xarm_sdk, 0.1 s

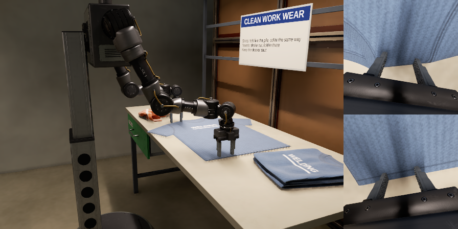R 516 -385 840, 0 0 -100, 100 1 0, 60. L 509 249 839, 0 0 -100, -100 -1 0, 60. Base. Camera -141 -1445 1340, 33 91 -24, 94 -35 -1
right.set_servo_cartesian([515.7, -384.5, 839.7, 179.9, 0.0, 90.5])
right.set_gripper_position(464)
left.set_servo_cartesian([509.1, 249.1, 839.0, 179.8, 0.1, -89.4])
left.set_gripper_position(464)
base.move(0.0, 0.0, 0.0)

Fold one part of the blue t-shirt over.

right.set_servo_cartesian([515.0, -385.1, 837.4, 179.7, 0.3, 90.5])
left.set_servo_cartesian([509.6, 250.0, 836.6, 179.9, 0.0, -89.4])
